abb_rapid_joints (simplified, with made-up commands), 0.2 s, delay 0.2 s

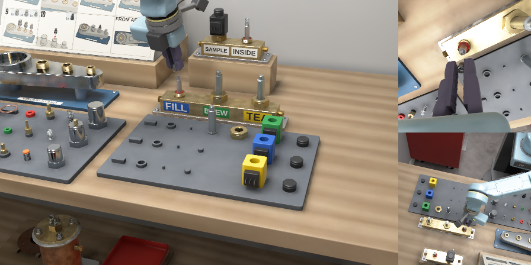R joints -4 68 -70 78 57 78 101, 661 -300 114, 30 -7 -95, -24 -97 0, 9. Torso joints 502. Camera -237 -680 496, 82 31 -49, 34 -94 -3
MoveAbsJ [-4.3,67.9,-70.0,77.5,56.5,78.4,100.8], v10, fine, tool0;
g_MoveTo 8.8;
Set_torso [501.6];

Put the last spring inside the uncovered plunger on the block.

MoveAbsJ [-3.2,69.1,-69.4,75.1,57.0,78.3,101.5], v50, fine, tool0;
g_MoveTo 6.4;
